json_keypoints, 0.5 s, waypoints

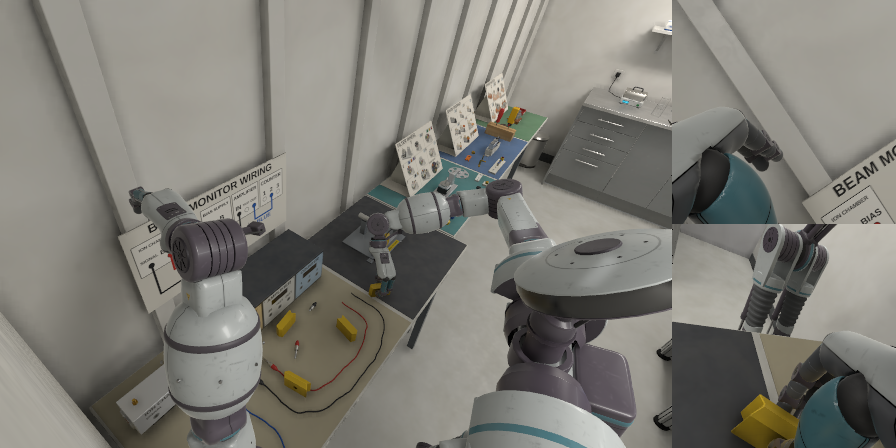R 430 -424 42, 5 3 -100, -63 78 -1, 19, tips 21 39 152, 30 78 153, 6 78 154. L 766 164 609, 51 -16 -85, -81 25 -53, 119, tips 21 14 152, 30 -130 154, 6 -130 154. Base. Camera 269 527 1113, 28 -72 -64, -90 -43 9
{"right": {"points": [424.3, -427.2, 161.4, 442.3, -439.1, 41.8, 417.9, -408.9, 41.4], "thumb": [21.3, 38.6, 152.5], "index": [29.6, 77.6, 153.5], "middle": [5.9, 78.1, 154.2]}, "left": {"points": [705.2, 183.2, 711.1, 709.6, 181.1, 572.5, 822.2, 146.6, 646.3], "thumb": [21.4, 13.5, 151.9], "index": [29.9, -129.6, 153.6], "middle": [5.8, -130.1, 154.5]}, "base": [0.0, 0.0, 0.000]}

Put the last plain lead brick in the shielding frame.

{"right": {"points": [423.1, -427.1, 177.7, 436.3, -433.2, 58.0, 421.6, -414.4, 57.7], "thumb": [26.0, 73.3, 138.7], "index": [29.0, 58.6, 146.5], "middle": [5.9, 66.1, 149.2]}, "left": {"points": [704.8, 183.1, 711.3, 709.2, 181.1, 572.8, 821.8, 146.6, 646.6], "thumb": [21.3, 13.5, 151.9]}, "base": [0.0, -0.1, 0.000]}
